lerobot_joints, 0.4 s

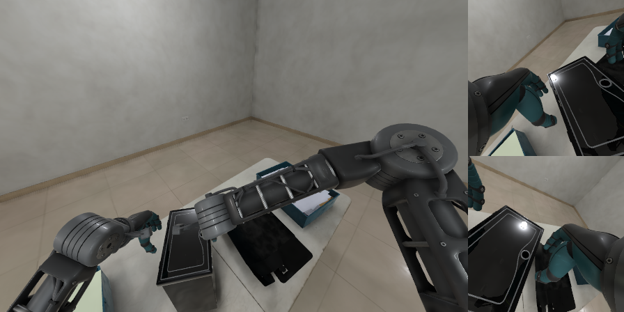R joints 129 37 -127 117 75 -75 106, 527 -170 357, 0 0 -100, 89 -46 0, 57, tips 15 11 125, 21 83 126, 4 83 126, -12 83 121. L joints 62 17 -48 94 45 -86 37, 598 -3 356, -5 -14 -99, -94 34 0, 57, tips 15 -11 124, 21 -83 125, 4 -83 125, -12 -84 122. Torso joints 379. Base. Head -34 32. Camera 234 -50 825, 70 -48 -53, -56 -83 0
{"right_j1.pos": 129.3, "right_j2.pos": 36.9, "right_j3.pos": -126.9, "right_j4.pos": 117.2, "right_j5.pos": 75.4, "right_j6.pos": -74.5, "right_j7.pos": 105.9, "right_grip.pos": 59, "right_thumb_x.pos": 15.2, "right_thumb_y.pos": 10.9, "right_thumb_z.pos": 124.7, "right_index_x.pos": 20.8, "right_index_y.pos": 82.5, "right_index_z.pos": 125.6, "right_middle_x.pos": 4.0, "right_middle_y.pos": 83.2, "right_middle_z.pos": 125.5, "right_ring_x.pos": -12.4, "right_ring_y.pos": 83.1, "right_ring_z.pos": 121.3, "left_j1.pos": 61.8, "left_j2.pos": 17.3, "left_j3.pos": -48.2, "left_j4.pos": 93.8, "left_j5.pos": 44.6, "left_j6.pos": -86.3, "left_j7.pos": 37.3, "left_grip.pos": 59, "left_thumb_x.pos": 14.6, "left_thumb_y.pos": -11.1, "left_thumb_z.pos": 124.4, "left_index_x.pos": 21.0, "left_index_y.pos": -82.8, "left_index_z.pos": 125.3, "left_middle_x.pos": 4.0, "left_middle_y.pos": -82.6, "left_middle_z.pos": 125.4, "left_ring_x.pos": -12.4, "left_ring_y.pos": -83.7, "left_ring_z.pos": 121.6, "t1.pos": 378.6, "forward.pos": 0.0, "left.pos": 0.0, "turn_left.pos": 0.0, "pan.pos": -34.1, "tilt.pos": 32.0}

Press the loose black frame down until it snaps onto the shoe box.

{"right_j1.pos": 125.4, "right_j2.pos": 37.6, "right_j3.pos": -125.7, "right_j4.pos": 117.3, "right_j5.pos": 72.0, "right_j6.pos": -74.6, "right_j7.pos": 106.5, "right_grip.pos": 59, "right_thumb_x.pos": 15.2, "right_thumb_y.pos": 11.4, "right_thumb_z.pos": 124.7, "right_index_x.pos": 20.7, "right_index_y.pos": 82.3, "right_index_z.pos": 125.6, "right_middle_x.pos": 4.1, "right_middle_y.pos": 82.3, "right_middle_z.pos": 125.5, "right_ring_x.pos": -12.5, "right_ring_y.pos": 83.0, "right_ring_z.pos": 121.1, "left_j1.pos": 59.6, "left_j2.pos": 17.8, "left_j3.pos": -49.1, "left_j4.pos": 94.3, "left_j5.pos": 43.3, "left_j6.pos": -84.4, "left_j7.pos": 37.5, "left_grip.pos": 59, "left_thumb_x.pos": 14.7, "left_thumb_y.pos": -10.2, "left_thumb_z.pos": 124.3, "left_index_x.pos": 21.0, "left_index_y.pos": -82.5, "left_index_z.pos": 125.7, "left_middle_x.pos": 4.1, "left_middle_y.pos": -82.8, "left_middle_z.pos": 125.4, "left_ring_x.pos": -12.5, "left_ring_y.pos": -83.5, "left_ring_z.pos": 121.6, "t1.pos": 378.3, "forward.pos": 0.0, "left.pos": 0.0, "turn_left.pos": 0.0, "pan.pos": -34.1, "tilt.pos": 32.0}
